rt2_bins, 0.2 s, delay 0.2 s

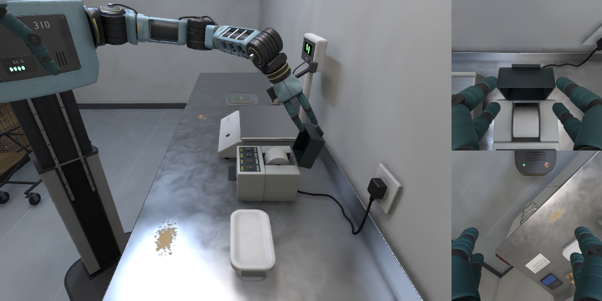R 442 -93 1349, 0 0 -100, 0 100 0, 112, tips 19 -66 131, 19 66 131, -19 66 131, -19 -66 131. L 633 491 1150, 39 39 -84, 70 -71 0, 69, tips 19 43 131, 19 -42 131, -19 -43 131, -19 42 131. Camera 953 -109 1440, -62 58 -52, 69 72 -1

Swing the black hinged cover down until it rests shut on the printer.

0 128 128 128 128 128 128 0 128 128 128 128 128 128 128 128 128 128 128 128 143 142 114 132 124 128 96 128 128 128 128 128 128 128 128 128 128 128 128
